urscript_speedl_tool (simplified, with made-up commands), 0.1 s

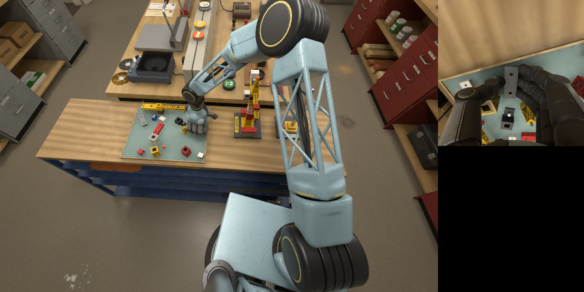R -102 848 588, 0 100 1, -38 1 -92, 23, tips 0 -24 175, 30 22 178, 0 22 178, -30 22 178. Base. Camera 1701, 0 87 49, 100 0 0

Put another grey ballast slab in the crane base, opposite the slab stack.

speedl(in_tool([-0.002, 0.072, -0.021, 0.00, 0.01, 0.17]), a=5)
rq_move(242)
set_thumb([0.000, 0.000, 0.000])
set_index([0.000, 0.000, 0.000])
set_middle([0.000, 0.000, 0.000])
set_ring([0.000, 0.000, 0.000])
set_base([0.000, 0.000, 0.00])
